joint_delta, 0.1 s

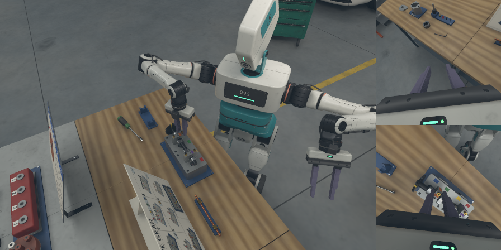R joints 121 54 -100 117 -67 96 -113, 375 -226 135, 0 0 -100, 9 100 0, 26. L joints 123 76 -97 118 -102 91 50, 485 399 192, 54 19 -82, 21 -97 -10, 50. Torso joints 313. Base. Camera 1046 186 1025, -59 -33 -73, -44 90 -5

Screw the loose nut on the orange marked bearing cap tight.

R500500500500500500500474 B500500500
